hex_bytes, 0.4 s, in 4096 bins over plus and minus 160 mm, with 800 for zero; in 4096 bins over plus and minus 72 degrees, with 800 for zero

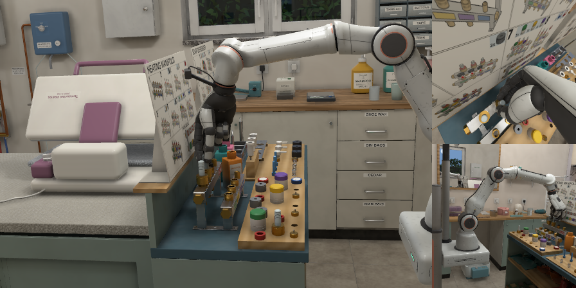R -50 398 1402, -9 92 -39, -29 35 89, 13, tips 22 50 176, 34 81 176, 9 86 178, -14 61 80, -31 59 72. Base. Camera 1435, -1 25 97, 100 5 0

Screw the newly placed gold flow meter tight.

80880D7FC852784694EA3800800800800800800800800800800800800800800800800800800
